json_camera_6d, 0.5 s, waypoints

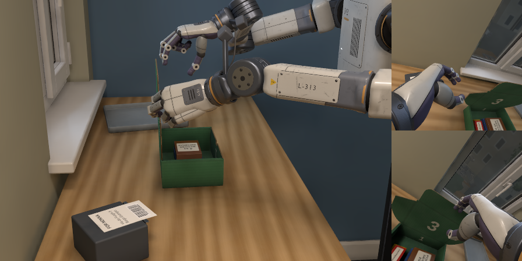R -46 -170 1302, -41 87 28, -91 -36 -22, 56, tips 15 10 125, 24 81 126, 6 81 126, -10 40 66, -21 39 60. L -55 -47 1073, -29 27 92, 94 -12 33, 34, tips 15 -22 124, 24 -71 126, 6 -71 125, -10 -40 66, -22 -39 59. Base. Camera 579, 0 -94 -35
{"right": {"position": [-0.046, -0.170, 1.302], "rotation": [0.093, 0.341, -0.935, -0.906, -0.360, -0.221], "gripper": 0.056, "thumb": [0.015, 0.010, 0.125], "index": [0.024, 0.081, 0.126], "middle": [0.006, 0.081, 0.126], "ring": [-0.010, 0.040, 0.066], "little": [-0.021, 0.039, 0.060]}, "left": {"position": [-0.055, -0.047, 1.073], "rotation": [-0.203, -0.955, 0.218, 0.937, -0.124, 0.327], "gripper": 0.034, "thumb": [0.015, -0.022, 0.124], "index": [0.024, -0.071, 0.126], "middle": [0.006, -0.071, 0.125], "ring": [-0.010, -0.040, 0.066], "little": [-0.022, -0.039, 0.059]}, "base": [0.000, 0.000, 0.000]}

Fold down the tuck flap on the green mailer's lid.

{"right": {"position": [-0.086, -0.188, 1.291], "rotation": [0.092, 0.342, -0.935, -0.881, -0.409, -0.236], "gripper": 0.039, "thumb": [0.015, 0.017, 0.125], "index": [0.024, 0.071, 0.126], "middle": [0.006, 0.069, 0.126], "ring": [-0.010, 0.040, 0.066], "little": [-0.021, 0.039, 0.060]}, "left": {"position": [-0.055, -0.047, 1.073], "rotation": [-0.203, -0.955, 0.217, 0.937, -0.124, 0.327], "gripper": 0.034, "thumb": [0.015, -0.022, 0.124], "index": [0.024, -0.071, 0.126], "middle": [0.006, -0.071, 0.125], "ring": [-0.010, -0.040, 0.066], "little": [-0.021, -0.039, 0.059]}, "base": [0.000, 0.000, 0.000]}
